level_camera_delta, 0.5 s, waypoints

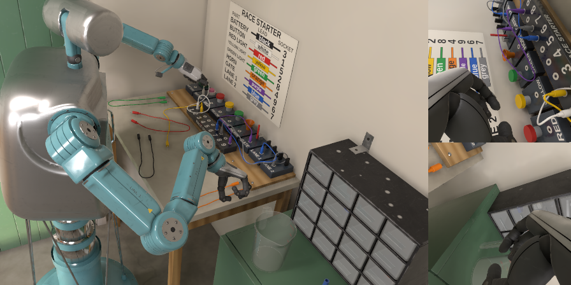R 144 860 919, 16 91 -39, 93 0 38, 12, tips 18 28 107, 17 66 108, 6 44 75. L 13 818 1594, 36 74 56, -85 2 53, 12, tips 18 -28 106, 17 -66 107, 6 -43 74. Base. Camera 994, 5 58 82, 100 -9 0

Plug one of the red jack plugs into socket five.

R500500500500500500501t500499500i500500500 L484489369481501514501t501500500i500500500m500500500 B500500500
